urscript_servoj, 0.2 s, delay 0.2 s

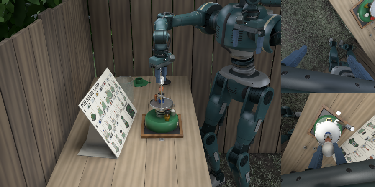R joints 95 5 -93 59 -85 91 -48, 555 -8 268, 0 0 -100, 98 19 0, 29. L joints -8 126 37 119 -46 92 -135, 314 273 449, 0 0 -100, 0 -100 0, 110. Torso joints 467. Base. Camera 1360 1083 881, -48 -76 -45, -83 55 -4
servoj([1.6621, 0.0878, -1.6170, 1.0214, -1.4778, 1.5850, -0.8291]) # right
rq_move(189) # right
servoj([-0.1333, 2.1979, 0.6421, 2.0807, -0.8079, 1.6136, -2.3629]) # left
rq_move(0) # left
set_torso([0.467])
set_base([0.000, 0.000, 0.0000])

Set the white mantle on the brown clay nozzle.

servoj([1.6577, 0.0837, -1.6238, 1.0194, -1.4837, 1.5828, -0.8276]) # right
rq_move(195) # right
set_base([0.000, 0.000, 0.0003])
